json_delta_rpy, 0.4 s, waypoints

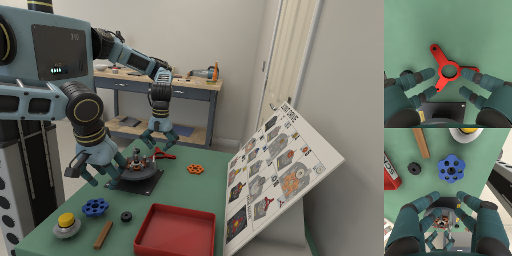R 351 -165 79, -2 33 -94, -100 -6 0, 29, tips 19 -22 131, 19 23 131, -19 21 131, -19 -21 131. L 375 133 29, 0 0 -100, 100 5 0, 39, tips 18 27 112, 19 -27 112, -19 -27 112, -19 28 112. Base. Camera 647 -584 403, -20 92 -34, 97 24 9

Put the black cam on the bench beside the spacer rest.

{"right": {"position": {"x": 12.6, "y": 116.4, "z": 40.0}, "rotation": {"roll": 5.8, "pitch": 0.5, "yaw": 0.0}, "grip": 0.20, "thumb": {"thumb_x": 0.0, "thumb_y": 3.1, "thumb_z": 0.0}, "index": {"index_x": 0.0, "index_y": -3.7, "index_z": 0.0}, "middle": {"middle_x": 0.0, "middle_y": -1.2, "middle_z": 0.0}, "ring": {"ring_x": 0.0, "ring_y": 2.3, "ring_z": 0.0}}, "left": {"position": {"x": 0.0, "y": 0.3, "z": 0.0}, "rotation": {"roll": -0.1, "pitch": 0.0, "yaw": 0.0}, "grip": 0.34, "thumb": {"thumb_x": 0.0, "thumb_y": -0.3, "thumb_z": -0.5}, "index": {"index_x": 0.0, "index_y": -0.1, "index_z": 0.3}, "middle": {"middle_x": 0.0, "middle_y": -0.4, "middle_z": -0.1}, "ring": {"ring_x": 0.0, "ring_y": 0.4, "ring_z": -0.3}}}
